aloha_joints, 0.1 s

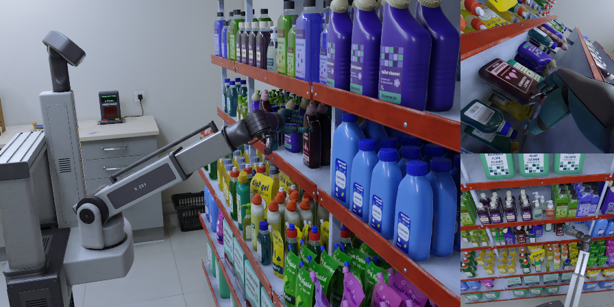R joints 26 118 156 69 -71 -140, 750 -133 483, 98 0 -18, 0 100 0, 72, tips 15 4 122, 21 93 122, 4 89 123, -12 90 120, -28 93 103. Torso joints 513. Base. Camera 167 -1565 832, 21 94 -27, 97 -23 -4
[0.450, 2.056, 0.156, 1.206, -1.243, -2.451, 0.78, 0.015, 0.004, 0.122, 0.021, 0.093, 0.122, 0.004, 0.089, 0.123, -0.012, 0.090, 0.120, -0.028, 0.093, 0.103, 0.513, 0.000, 0.000, 0.000]

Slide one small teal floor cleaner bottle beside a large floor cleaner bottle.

[0.464, 2.059, 0.172, 1.190, -1.286, -2.417, 0.69, 0.015, 0.007, 0.122, 0.021, 0.085, 0.123, 0.004, 0.085, 0.123, -0.012, 0.086, 0.120, -0.028, 0.087, 0.105, 0.513, 0.000, 0.000, 0.000]
